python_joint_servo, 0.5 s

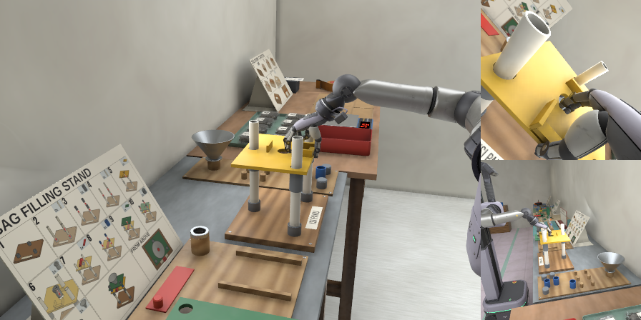R joints 121 95 65 100 -94 -59 5, 467 -426 197, 1 1 -100, 100 2 1, 55, tips 13 6 105, 20 74 106, 5 74 105, -8 36 47. Torso joints 766. Base. Camera 275 673 617, 29 -88 -37, -95 -31 -1
arm.servo_j([2.114, 1.665, 1.140, 1.751, -1.643, -1.030, 0.085])
arm.gripper.move(0.055)
arm.move_thumb(0.013, 0.006, 0.105)
arm.move_index(0.020, 0.074, 0.106)
arm.move_middle(0.005, 0.074, 0.105)
arm.move_ring(-0.008, 0.036, 0.047)
torso.move(0.766)
base.move(0.000, 0.000, 0.000)

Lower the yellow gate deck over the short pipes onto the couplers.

arm.servo_j([2.146, 1.656, 1.179, 1.748, -1.631, -1.095, 0.088])
arm.gripper.move(0.068)
arm.move_thumb(0.013, -0.002, 0.104)
arm.move_index(0.020, 0.081, 0.105)
arm.move_middle(0.005, 0.081, 0.105)
arm.move_ring(-0.008, 0.035, 0.048)
